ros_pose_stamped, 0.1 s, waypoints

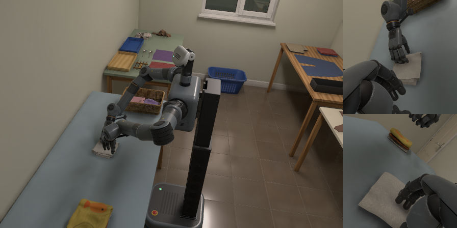R 512 36 830, 2 20 -98, 3 98 20, 52, tips 16 12 124, 27 81 125, 6 81 125, -16 81 121. L 410 273 983, -5 8 -100, -56 82 9, 28, tips 17 -25 124, 26 -69 124, 6 -69 125, -15 -69 121. Base. Camera -18 1423 2098, 7 -82 -57, -98 -15 9
right_pose: {position: {x: 0.5121, y: 0.0364, z: 0.8304}, orientation: {x: 0.016, y: 0.995, z: 0.101, w: 0.008}}
right_gripper: {position: 0.0523}
right_thumb: {thumb_x: 0.0165, thumb_y: 0.0123, thumb_z: 0.1237}
right_index: {index_x: 0.0267, index_y: 0.0809, index_z: 0.1246}
right_middle: {middle_x: 0.0056, middle_y: 0.0812, middle_z: 0.1248}
right_ring: {ring_x: -0.0156, ring_y: 0.0812, ring_z: 0.1212}
left_pose: {position: {x: 0.4097, y: 0.2729, z: 0.9833}, orientation: {x: 0.294, y: -0.955, z: -0.044, w: 0.012}}
left_gripper: {position: 0.0276}
left_thumb: {thumb_x: 0.0172, thumb_y: -0.0249, thumb_z: 0.1235}
left_index: {index_x: 0.0255, index_y: -0.0690, index_z: 0.1243}
left_middle: {middle_x: 0.0056, middle_y: -0.0690, middle_z: 0.1246}
left_ring: {ring_x: -0.0146, ring_y: -0.0691, ring_z: 0.1208}
base: {forward: 0.0000, left: 0.0000, turn_left: 0.000}

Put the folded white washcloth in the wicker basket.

right_pose: {position: {x: 0.5122, y: 0.0366, z: 0.8185}, orientation: {x: 0.017, y: 0.994, z: 0.106, w: 0.006}}
right_gripper: {position: 0.0520}
right_thumb: {thumb_x: 0.0166, thumb_y: 0.0122, thumb_z: 0.1237}
right_index: {index_x: 0.0267, index_y: 0.0812, index_z: 0.1246}
right_middle: {middle_x: 0.0056, middle_y: 0.0814, middle_z: 0.1248}
right_ring: {ring_x: -0.0156, ring_y: 0.0808, ring_z: 0.1212}
left_gripper: {position: 0.0268}
left_thumb: {thumb_x: 0.0171, thumb_y: -0.0251, thumb_z: 0.1235}
left_index: {index_x: 0.0256, index_y: -0.0691, index_z: 0.1243}
left_middle: {middle_x: 0.0056, middle_y: -0.0691, middle_z: 0.1245}
left_ring: {ring_x: -0.0148, ring_y: -0.0690, ring_z: 0.1208}
base: {forward: -0.0002, left: 0.0000, turn_left: 0.001}
